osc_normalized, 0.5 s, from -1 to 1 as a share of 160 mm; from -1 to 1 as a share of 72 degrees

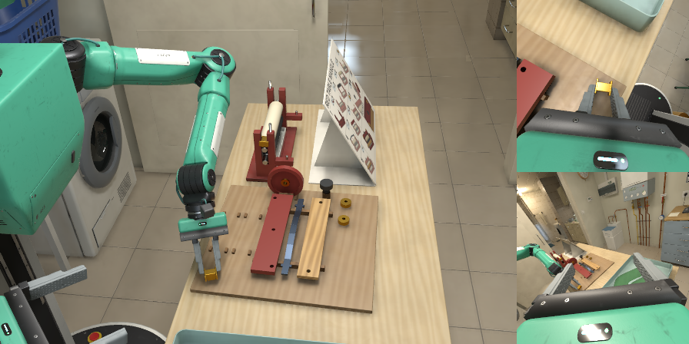R 430 -428 445, 69 71 -16, 70 -70 -11, 110. L 433 16 48, 17 -52 -84, -95 -30 0, 29. Base. Camera 737 -846 984, -15 79 -60, 99 14 -7

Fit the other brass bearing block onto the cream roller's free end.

[0.000, 0.000, 0.000, 0.000, 0.000, 0.000, -1.00, 0.081, 0.323, 0.532, 0.019, 0.015, 0.080, 0.67, 0.000, 0.000, 0.000]
